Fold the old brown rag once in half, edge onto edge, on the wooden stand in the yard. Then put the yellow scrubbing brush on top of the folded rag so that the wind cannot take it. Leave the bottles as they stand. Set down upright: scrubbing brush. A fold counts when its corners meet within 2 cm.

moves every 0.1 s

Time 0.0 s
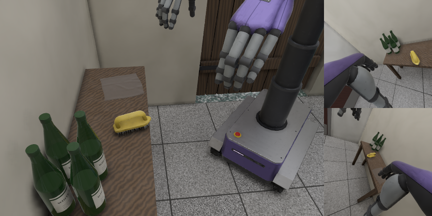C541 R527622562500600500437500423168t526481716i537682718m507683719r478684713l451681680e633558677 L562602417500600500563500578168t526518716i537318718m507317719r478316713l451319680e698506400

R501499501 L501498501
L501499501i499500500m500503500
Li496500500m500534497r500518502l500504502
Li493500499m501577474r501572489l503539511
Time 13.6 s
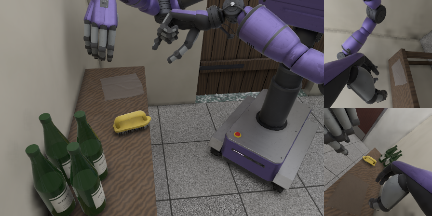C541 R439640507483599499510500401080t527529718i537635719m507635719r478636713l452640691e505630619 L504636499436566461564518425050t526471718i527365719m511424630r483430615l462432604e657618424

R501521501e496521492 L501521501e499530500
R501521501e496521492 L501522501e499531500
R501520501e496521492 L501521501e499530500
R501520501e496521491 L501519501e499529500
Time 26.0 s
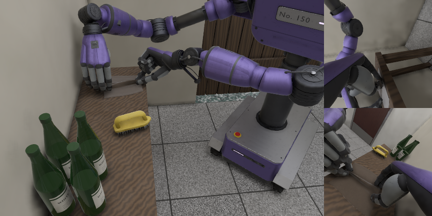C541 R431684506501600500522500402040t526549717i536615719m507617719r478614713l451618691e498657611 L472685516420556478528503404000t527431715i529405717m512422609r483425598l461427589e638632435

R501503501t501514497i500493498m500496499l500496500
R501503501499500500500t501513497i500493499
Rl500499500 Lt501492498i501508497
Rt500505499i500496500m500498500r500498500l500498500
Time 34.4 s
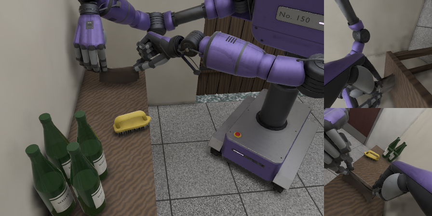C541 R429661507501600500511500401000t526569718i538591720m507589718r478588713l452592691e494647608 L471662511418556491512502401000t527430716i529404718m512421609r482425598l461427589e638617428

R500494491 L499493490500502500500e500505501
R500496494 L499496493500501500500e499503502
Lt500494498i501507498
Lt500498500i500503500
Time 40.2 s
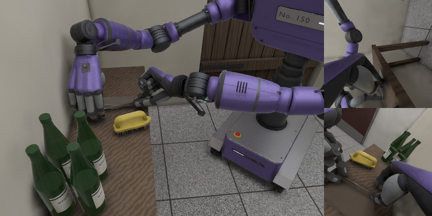C541 R433683453502600499511499401036t526551717i537614719m507613719r478614713l452617691e498651570 L475683469417556494508502400000t527431717i529405719m512421609r482425598l461427589e651630412

R501498496i500503500m500503500r500503500l500503500
hold
hold
R501499501
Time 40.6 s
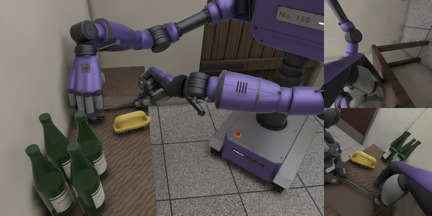C541 R433683453501600499511498401040t526549717i537615719m507615719r478616713l452619691e498651569 L475683469417556494508502400000t527431717i529405719m512421609r482425598l461427589e651630412

hold
R501498499499501500500
R501498497
R501499495
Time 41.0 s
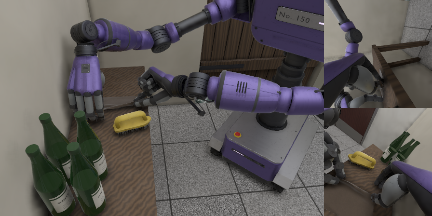C541 R433682452501600498510498401040t526549717i537615719m507615719r478616713l452619691e498651570 L475683469417556494508502400000t527431717i529405719m512421609r482425598l461427589e651630412

R502499494
R501499495
R501498496
hold
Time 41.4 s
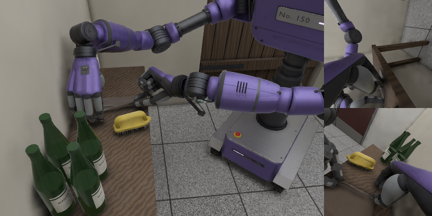C541 R433683449502600498510498401040t526549717i537615719m507615719r478616713l452619691e499650567 L475683469417556494508502400000t527431717i529405719m512421609r482425598l461427589e651630412

hold
hold
hold
R501496501
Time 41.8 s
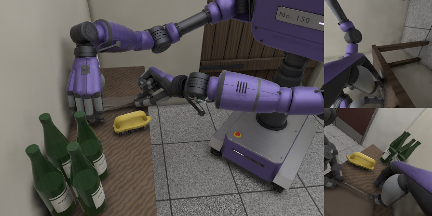C541 R434682449501600498510498401040t526549717i537615719m507615719r478616713l452619691e499651567 L475683469417556494508502400000t527431717i529405719m512421609r482425598l461427589e651630412

R501492502500499500500t500503500i500497500m500497500r500497500l500497500
R500489508499497501500t500504500i500498500m500499500r500494500l500494500
R499490514499497501500t500503500i500497500m500497500r500497500l500497500
R497494519499497501500t500501500i500499500m500499500r500495500l500495500 L503498501
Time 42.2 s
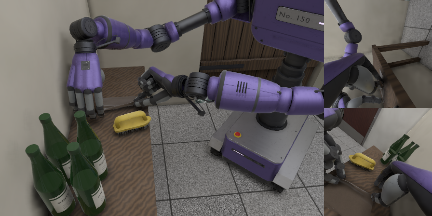C541 R433679453499600497513497401034t526552717i537613719m507613719r478612713l452615691e498650569 L475683469417556494508502400000t527431717i529405719m512421609r482425598l461427589e651630412

R497498520499496501500t500504499i500497499m500498499r500496500 L504499501
R498500521499496501500t500502500i500497500m500497500r500497500 L507499500
R498500522500496500500t500503500i500496500m500495500r500495500l500495500 L509498502
R497499522500496500500t500502501 L510497503
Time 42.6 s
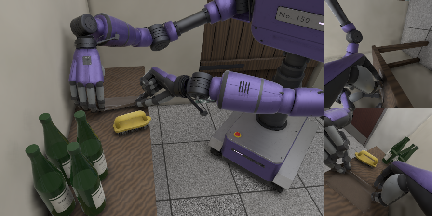C541 R432679461497600495520495402028t527555717i537609719m507609719r478606713l451609691e497652576 L477683469417556494508502400000t527431717i529405719m512421609r482425598l461427589e652630410

R497499520500496500500t500503500i500496500m500495500r500495500l500495500 L509498502t500492498i501507498
R498501520500497500500t500504500i500496500m500495500 L507498500t500493498i500505498
R498501518500497500500t500505500i500496500m500495500 L504499501
R499502513500498500500i500496500 Li501505498
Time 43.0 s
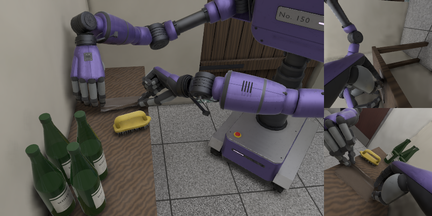C541 R430679468496600494524495403019t527559718i537605719m507603719r478603713l451606691e497653582 L479683469417555494509502400000t527431717i529405719m512421609r482425598l461427589e654630407

R499503508501498500500t500501500i500499500m500499500
R501503503501499500500t500505498i500497499m500498499
Rt499502500i500499500m500499500
Rt500504499i500498500 L502498501
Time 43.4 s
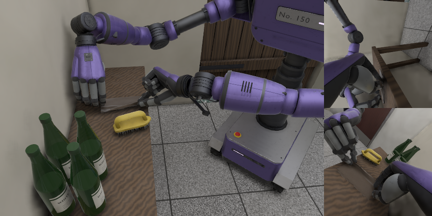C541 R430681470496600494526495403012t527563717i537602719m507601719r478603713l451606691e497653583 L479683469417556494508502400000t527431717i529405719m512421609r482425598l461427589e654630408

Rt500507498i500496499m500499500
Rt501512497i500493498m500497499
Rt500497501i500501500m500501500
hold
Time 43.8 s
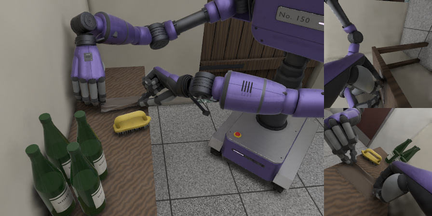C541 R430680470496600494526495403005t527568716i537598718m507600719r478603713l451606691e497653583 L480683469417556494508502400000t527431717i529405719m512421609r482425598l461427589e654630407

Rt499491503i500505502
R501499499500498501500t499494501i500504501m500503500r500502500l500503500
R501500496501493503500
R502501495501491503500t500498500r500502500
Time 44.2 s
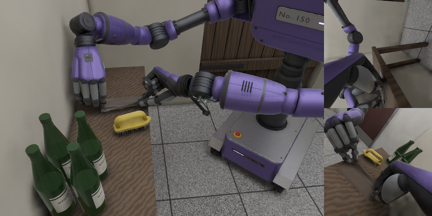C541 R430681469494600494532497405017t526560718i537603719m507604719r478604713l451608691e496652581 L480683469417556494508502400000t527431717i529405719m512421609r482425598l461427589e654630407

R502502498501494502500
R501502501500498501500
R501504502
R501504501
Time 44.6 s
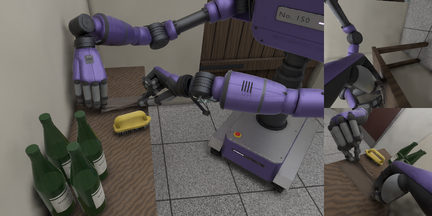C541 R430683468493600495535498407018t526560718i537604719m507604719r478605713l451609691e496651580 L480683469417556494508502400000t527431717i529405719m512421609r482425598l461427589e654630407

R501503501
R501501500
R501501501
R501501500t500498500i500503500m500502500r500502500l501502500
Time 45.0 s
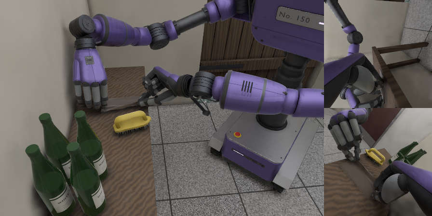C541 R430683468493600494535497406017t526560718i537603719m507604719r478605713l451609691e497652580 L480683469417556494508502400000t527431717i529405719m512421609r482425598l461427589e654630407

hold
R501501499500501500500t500495500i500506500m500503500r500504500l500503500
R501501498500502500500t500495500
R501501498500502500500t500493500i500507500m500504500r500504500l500503500
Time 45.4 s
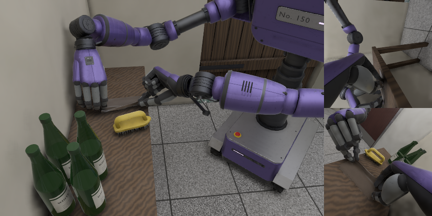C541 R430683468493600495534498406025t526557717i537608719m507607719r478609713l452612691e497652580 L480683469417556494508502400000t527431717i529405719m512421609r482425598l461427589e654630407

R501501498500502500500t500493501i500506501r500502500
R501500498500502500500t500492501i500507501m500504501r500503500l500504500
R501500499499502500500t501492501
R501501498499502501500t501492500i500506500m500503500r500504500l500504500
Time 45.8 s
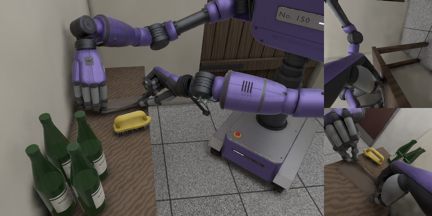C541 R430683467493600495531498405036t526551718i537614720m507611720r478612713l452616691e497652580 L480683469417556494508502400000t527431717i529405719m512421609r482425598l461427589e654630407

R501501499500502501500t501494500
R501501499500502500500r500502500
Ri500503500r500499500l500499500
Rt500507499i500497500m500498500r500496500l500496500
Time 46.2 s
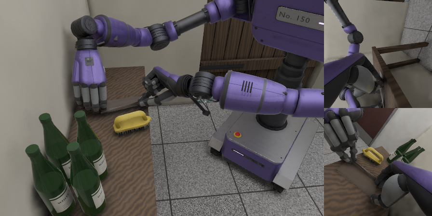C541 R430683466493600495529498404043t526546717i537619719m507613719r478614713l452617691e497653580 L480683469417556494508502400000t527431717i529405719m512421609r482425598l461427589e654630407

Rt501514498i500493499m500496499r500496500
Rt501517497i500491499m500496499
Rt501512497i500493498m500497499r500498500l500498500
Rt500505499i500496499m500498500r500497500l500497500
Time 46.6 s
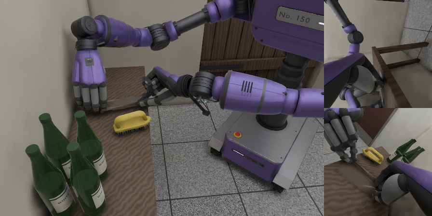C541 R430684466493600495529497404020t528563714i537609718m507609718r478610713l452613691e497653580 L480683469417556494508502400000t527431717i529405719m512421609r482425598l461427589e654630407

Rt500498501i500499500
Rt499494502i500502501
Rt499494502r500498500l500498500
Rt499495502i500502501
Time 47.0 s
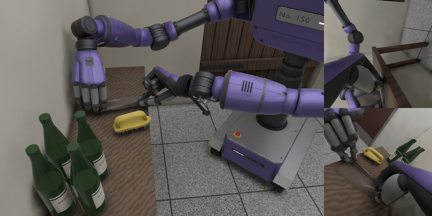C541 R430684466493600495529497404024t527558716i537610718m507608718r478607713l452610691e497653580 L480683469417556494508502400000t527431717i529405719m512421609r482425598l461427589e654630407

Rm500500501
Rt500497501r500499500l500499500
Rm500499500r500499500l500499500
R501500501t500497500i500501500m500501500r500501500l500501500
R501499501t500493500i500504500m500505500r500506500l500507500
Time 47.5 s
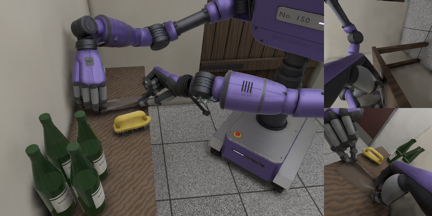C541 R430683466493600495529498404027t526556717i537611719m507608719r478606713l452609691e497653580 L480683469417556494508502400000t527431717i529405719m512421609r482425598l461427589e654630407

R501497501t500490501i500507501m500510501r500512500l500512500
R501494500t500491501i500507501m500509500r500512500l500512500
R501491498500501500500t500494501m500506500
R502488495500503499500
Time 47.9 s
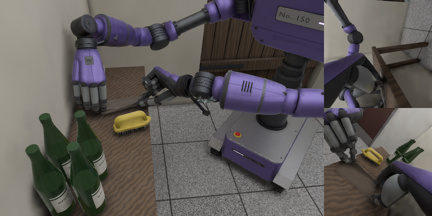C541 R430682466493600495529497404045t526547718i537618720m507617719r478618713l452621691e497652579 L480683469417556494508502400000t527431717i529405719m512421609r482425598l461427589e654630407

R502489492500504499500t500499500
R502491489501506499500
R502495490501506499500
R501497493500504499500
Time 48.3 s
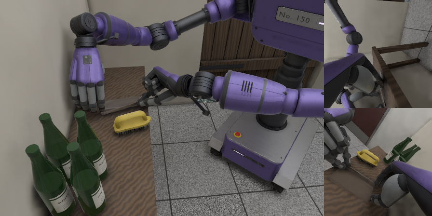C541 R431679462495600498521499402047t526545718i537619720m507619719r478620713l452623691e497651576 L480683469417556494508502400000t527431717i529405719m512421609r482425598l461427589e654630407

R501497497
hold
hold
hold
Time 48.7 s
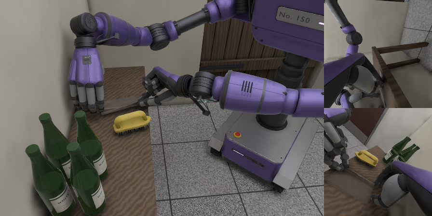C541 R431678460495600497520498402047t526545718i537619720m507619719r478620713l452623691e497651575 L480683469417556494508502400000t527431717i529405719m512421609r482425598l461427589e654630407

hold
L501498500t500495499i500505499m499500502r500501502l501501502
L501498499t500501500i500500499m500504506r500504505l501500505
L501499497t500506500i499495500m500505513r501506511l502504511
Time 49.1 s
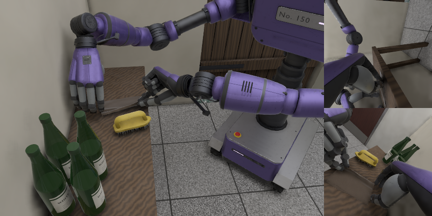C541 R431678461495600497520498402047t526545718i537619720m507619719r478620713l452623691e497651575 L480683469417556494508502400000t527431717i528405719m511423612r482426600l461427591e654630407

L501499496t500506500m500501517r500502509l502504512
L501498495t500510500i499490501m499499513r500501506
L501497495t500506501i499494501m499498506r500500504l501502504
L501495495t500506500i499493500m499499503r500500504l500500503
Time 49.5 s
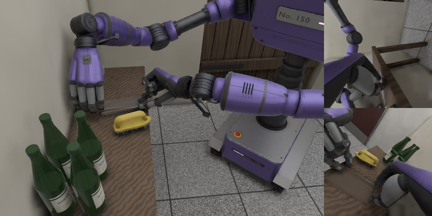C541 R431678461495600497520498402047t526545718i537619720m507619719r478620713l452623691e497651575 L480683467417556494508502400004t526441717i528396719m511424629r483430610l463432603e655631407

L501492496t500504500m500500501r500500504
L503485499t500504500i499496500r500500504e497497502
L507478501l501500500
L521471502
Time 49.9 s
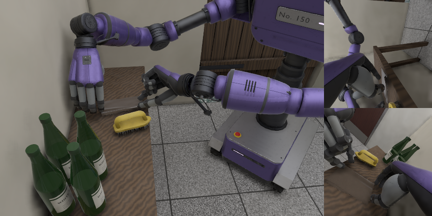C541 R431678461495600497520498402047t526545718i537619720m507619719r478620713l452623691e497651575 L480677466417555494508502400010t526445718i527393719m511423630r483430615l462431605e656627405

L536469502i500498500
L548474502m499500500e529480467
L553481502e532482468
L554487503i500499500e534486471
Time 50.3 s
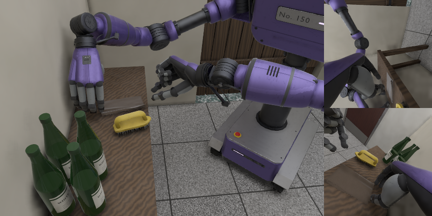C541 R431678461496600497520498402047t526545718i537619720m507619719r478620713l452623691e497650575 L496668466417555493510502400011t526445718i527392719m511423630r483430615l463432605e669612390

L552489503500501498500
L545490503i500499500
L536492503i501499500m499501499
L523495502
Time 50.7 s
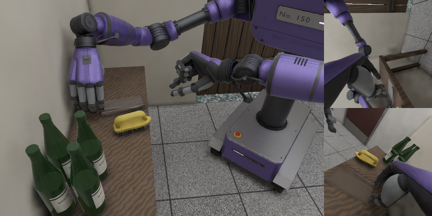C541 R431678461496600497520498402047t526545718i537619720m507619719r478620713l452623691e497650575 L518662467416554493509502400011t526445718i528392719m510423631r483430615l463432605e682600380

L514497502e505512496
L506499502m499500500e500515499
L502500501i500499501e497518501
Lm498500500e497520501
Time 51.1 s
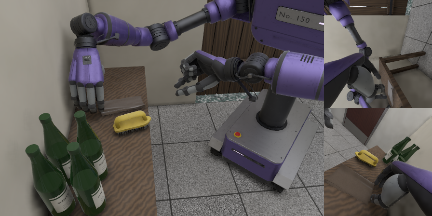C541 R431678461495600497520498402047t526545718i537619720m507619719r478620713l452623691e497651575 L522662467417555494509502400011t526445718i529392719m509424630r483430615l463432605e684598379

Li501499500
Li501499500m498500500
Li502499500m498500500
L500499502i500498500
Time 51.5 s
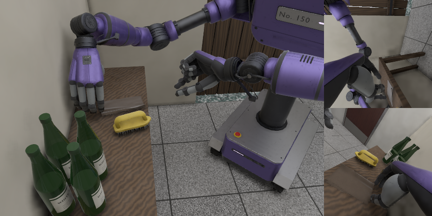C541 R431678461495600497520498402047t526545718i537619720m507619719r478620713l452623691e497651575 L522662467417556494509502400011t526445718i531392719m507423631r483430615l463432605e684598379

Li500499500m498501499
L500499502
Li501498500m498501499
Lm498501500
Li501498501m497500500
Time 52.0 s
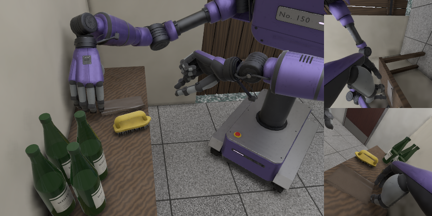C541 R431678461495600497520498402047t526545718i537619720m507619719r478620713l452623691e497651575 L521662468417556494509502400011t526445718i533393719m505424631r483430615l463432605e684598379

R501496500t500498500i500501500m500501500r500501500l500502500
R503490499 Li501498501m497500499
R506480498m500501500r500501500
R509468496500498500500 Li500498500
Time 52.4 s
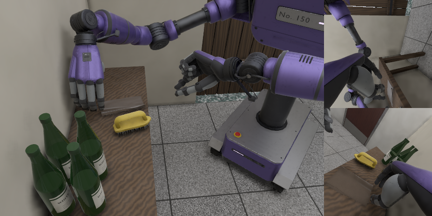C541 R432673460495600497520498402050t526544718i537619720m507620719r478621713l452625691e497649575 L521662468417556494509502400011t526445718i536393720m503423631r483430616l463432605e684598379

R514458492501496499500
R520453487501494499500
R529457481501494499500
R536467476502494499500
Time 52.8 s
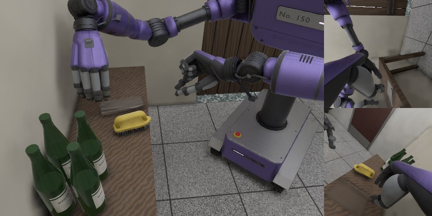C541 R442655453497600497528498404050t526544718i537619720m507620719r478621713l452625691e495640567 L522662468417556494509502400011t526445718i536394719m503423631r483430616l463432605e684598379

R542479471502494499500
R546488469501494499500
R547495469500494498500e510500471
R545500470500494498500
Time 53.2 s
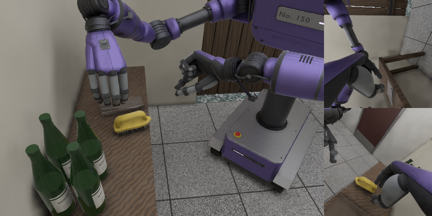C541 R458651442498600499535500406050t526544718i537620720m507620719r478621713l452625691e498639556 L522662468417556494509502400011t526445718i536394719m503423631r483430616l463432605e684599379

R539506474500495498500
R531514480500497498500
R518517489 L501499502
R508515496
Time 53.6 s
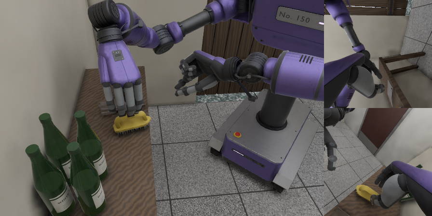C541 R472657433498600501540501408050t526544718i537620720m507620719r478621713l452625691e502642551 L522663468417556494509502400011t526445718i536394719m503423631r483430616l463432605e684599379

R502509500
hold
hold
R501499501
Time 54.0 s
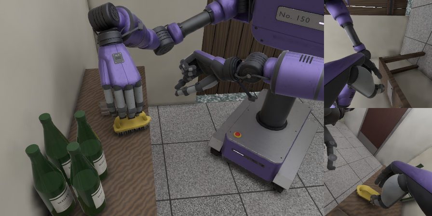C541 R472658433500600500540500408050t526544718i537620720m507620719r478621713l452625691e502645551 L522662468417556494509502400011t526445718i536394719m503423631r483430616l463432605e684598379

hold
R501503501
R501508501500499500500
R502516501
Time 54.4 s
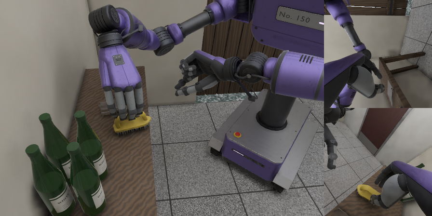C541 R472661433500600500540500409050t526544718i537620720m507620719r478621713l452625691e502646552 L522662468417556494509502400011t526445718i536394719m503423631r483430616l463432605e684598379

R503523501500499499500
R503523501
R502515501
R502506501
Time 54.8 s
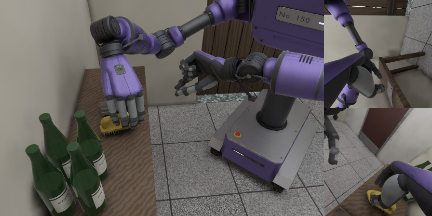C541 R473670433501600500541500409050t526544718i537620720m507620719r478621713l452625691e503651554 L521662468417556494509502400011t526445718i536394719m503423631r483430616l463432605e684598379

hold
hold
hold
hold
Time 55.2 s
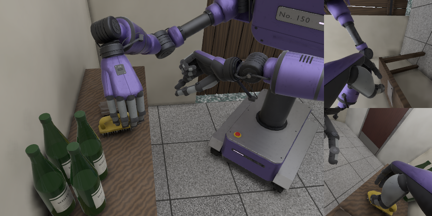C541 R473670433500600500541500409050t526544718i537620720m507620719r478621713l452625691e503651554 L522662468417556494509502400011t526445718i536394719m503423631r483430616l463432605e684598379

R497499504
R491498507500501500500
R482498505500502500500
R475498499500502500500
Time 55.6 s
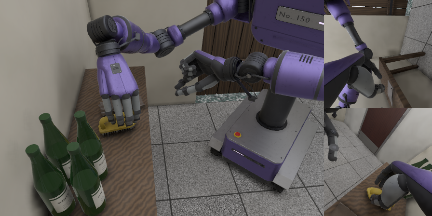C541 R467670434500600500539500408050t526544718i537620720m507620719r478621713l452625691e503650554 L522662468417556494509502400011t526445718i536394719m503423631r483430616l463432605e684598379

R473499494500502500500
R476499492500502501500
R483499494
R490498496499502503500
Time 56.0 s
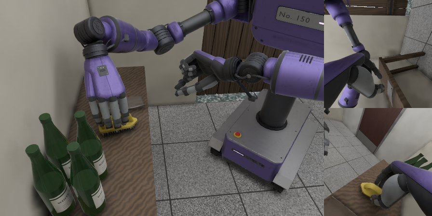C541 R458670431502600501538500408050t526544718i537620720m507620719r478621713l452625691e502642549 L522662468417556494509502400011t526445718i536394719m503423631r483430616l463432605e684598379

R496499499
hold
hold
hold
